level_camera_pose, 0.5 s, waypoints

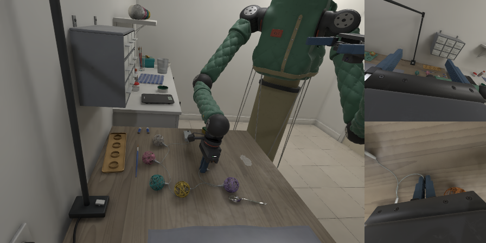R 139 544 667, -14 99 -3, -19 0 98, 5. L 381 17 562, -99 7 -9, -10 -5 99, 110. Camera 557, 4 44 90, 100 -10 0
R535636417486599497481500598005 L595504390401507491490495599110

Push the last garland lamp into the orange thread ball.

R536628416469595491479502598000 L595504390401507490490495599110
